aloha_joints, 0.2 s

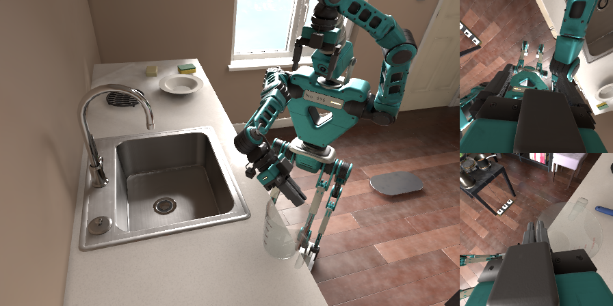R joints 108 -22 139 26 101 82 90, 634 87 1071, 7 82 -56, 100 -4 7, 8. L joints 155 -4 -115 48 -23 115 -127, 347 -16 1308, 0 0 -100, 0 -100 0, 94. Torso joints 136. Camera 1231 167 1665, -70 -35 -62, -48 88 5
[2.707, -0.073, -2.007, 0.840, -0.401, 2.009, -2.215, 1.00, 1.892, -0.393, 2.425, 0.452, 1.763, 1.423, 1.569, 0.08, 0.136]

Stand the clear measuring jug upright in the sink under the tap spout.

[2.707, -0.073, -2.007, 0.840, -0.401, 2.009, -2.215, 1.00, 1.912, -0.385, 2.312, 0.454, 1.863, 1.486, 1.588, 0.00, 0.136]
